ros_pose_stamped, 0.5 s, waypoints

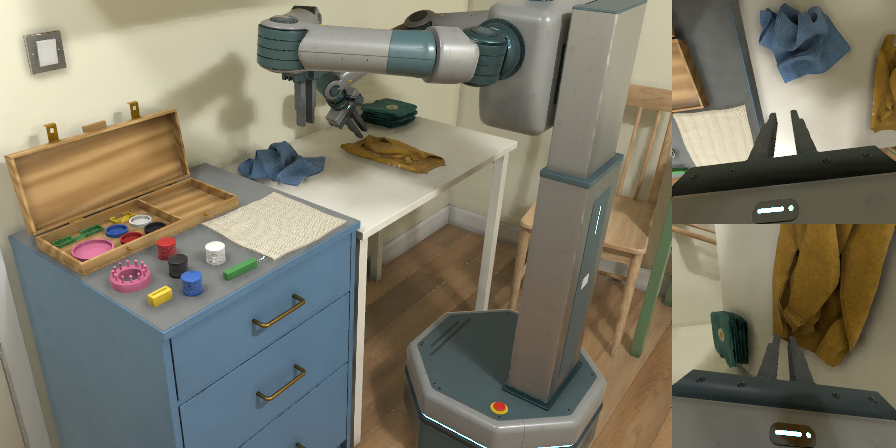R 652 -119 804, 0 -67 -75, 7 74 -66, 15. L 538 288 972, 0 0 -100, 0 -100 0, 26. Base. Camera -596 1575 1548, 55 -69 -46, -78 -63 1
right_pose: {position: {x: 0.6524, y: -0.1191, z: 0.8036}, orientation: {x: 0.034, y: 0.934, z: -0.356, w: 0.012}}
right_gripper: {position: 0.0155}
left_pose: {position: {x: 0.5377, y: 0.2878, z: 0.9721}, orientation: {x: -1.000, y: 0.002, z: -0.001, w: 0.002}}
left_gripper: {position: 0.0257}
base: {forward: 0.0000, left: 0.0000, turn_left: 0.000}

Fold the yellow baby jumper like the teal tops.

right_pose: {position: {x: 0.6457, y: -0.1015, z: 0.8334}, orientation: {x: -0.010, y: 0.953, z: -0.303, w: -0.001}}
right_gripper: {position: 0.0220}
left_pose: {position: {x: 0.5377, y: 0.2879, z: 0.9720}, orientation: {x: -1.000, y: 0.002, z: -0.001, w: 0.003}}
base: {forward: 0.0001, left: 0.0000, turn_left: 0.000}
